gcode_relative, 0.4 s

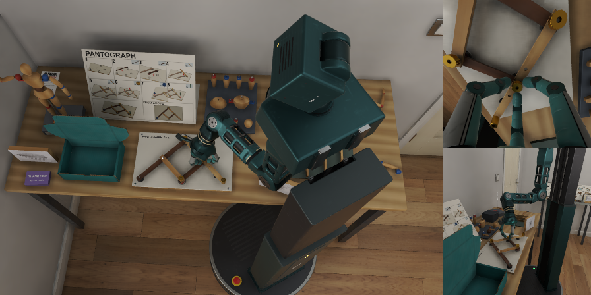R 322 130 851, 0 0 -100, 16 -99 0, 25, tips 0 -21 152, 18 10 153, -18 10 152. Base. Camera -245 355 2328, 36 -19 -92, -48 -88 0

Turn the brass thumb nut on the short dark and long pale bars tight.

G91 G1 X1.5 Y0.6 Z-1.2 A0.0 B0.0 C-0.5 S15.7
M100 (thumb) 0.0 3.8 0.1
M100 (index) -4.9 -3.8 0.0
M100 (middle) 3.6 -2.4 0.0
